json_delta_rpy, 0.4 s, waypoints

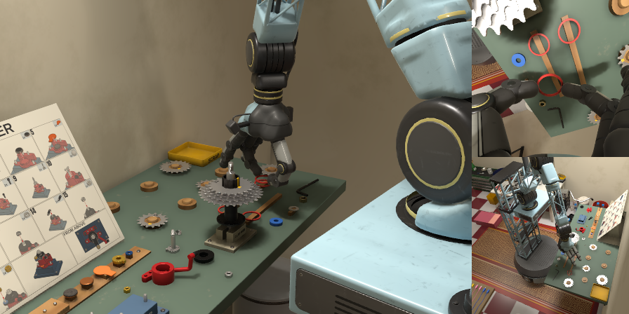R 554 -221 78, 4 -1 -100, 96 -27 4, 32, tips 0 -29 158, 30 111 167, 0 26 160, -30 112 167. Camera -206 791 618, 60 -72 -36, -77 -64 0

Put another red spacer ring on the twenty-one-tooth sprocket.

{"arm": {"position": {"x": -5.5, "y": 30.5, "z": 63.0}, "rotation": {"roll": 0.1, "pitch": 0.0, "yaw": -29.5}, "grip": 0.12, "thumb": {"thumb_x": 0.0, "thumb_y": 2.2, "thumb_z": -0.8}, "index": {"index_x": 0.0, "index_y": -0.1, "index_z": 0.1}, "middle": {"middle_x": 0.0, "middle_y": -4.1, "middle_z": -1.5}, "ring": {"ring_x": 0.0, "ring_y": -0.1, "ring_z": 0.1}}}
